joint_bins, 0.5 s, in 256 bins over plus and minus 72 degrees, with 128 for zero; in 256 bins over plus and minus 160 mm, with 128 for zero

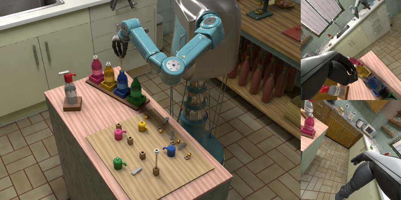R joints 26 123 -38 132 81 -30 40, 357 -425 1124, 0 0 -100, 100 0 0, 96, tips 15 -12 123, 21 106 124, 4 106 125. L joints 75 43 -60 115 79 -74 7, 440 101 1132, 0 0 -100, -50 86 0, 11, tips 15 -34 125, 24 -59 125, 7 -62 125. Torso joints 396. Base. Camera 609 1622 2098, -16 -76 -63, -98 20 0

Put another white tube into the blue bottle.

128 128 128 128 128 128 128 255 128 128 128 128 128 128 128 128 128 120 130 125 128 121 135 125 0 128 128 128 128 128 128 128 128 128 128 128 128 128
